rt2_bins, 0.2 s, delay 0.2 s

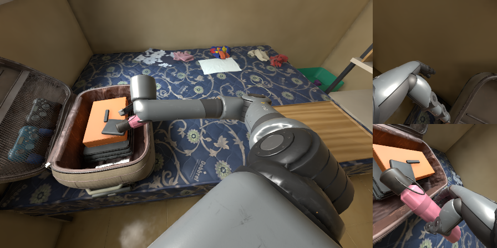R 555 -195 267, -8 -17 -98, 99 -12 -6, 45, tips 17 14 124, 26 76 125, 6 75 125, -15 74 121. L 555 468 334, 90 -13 -41, 4 -92 39, 96, tips 17 13 122, 29 -106 123, 6 -107 125, -18 -107 121. Base. Head -38 50. Camera 111 -48 724, 51 -40 -77, -62 -79 0

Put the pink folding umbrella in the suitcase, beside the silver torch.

0 131 170 129 127 128 112 175 128 128 128 128 128 128 128 128 128 128 128 128 128 128 128 128 128 128 0 128 128 128 128 128 128 128 128 128 128 128 128 128 128 128 128 128
